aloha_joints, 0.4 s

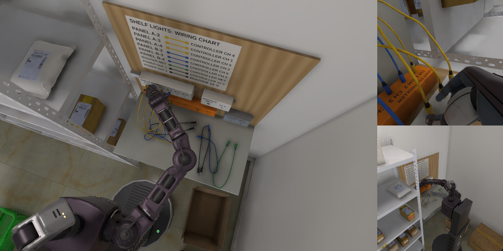R joints 92 25 -86 74 80 -50 -53, 666 -24 1079, 66 -18 -73, 4 98 -21, 13, tips 13 21 105, 13 57 105, 6 37 59, -8 34 54, -18 33 49. Torso joints 695. Base. Camera 250 -314 1977, 31 10 -94, 31 -95 1
[1.601, 0.428, -1.507, 1.293, 1.397, -0.878, -0.928, 0.16, 0.013, 0.021, 0.105, 0.013, 0.057, 0.105, 0.006, 0.037, 0.059, -0.008, 0.034, 0.054, -0.018, 0.033, 0.049, 0.695, 0.000, 0.000, 0.000]

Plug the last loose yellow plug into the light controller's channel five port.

[1.681, 0.591, -1.533, 1.783, 1.079, -1.062, -0.262, 0.16, 0.013, 0.022, 0.104, 0.013, 0.057, 0.105, 0.005, 0.037, 0.062, -0.008, 0.034, 0.056, -0.017, 0.033, 0.050, 0.695, 0.000, 0.000, 0.000]
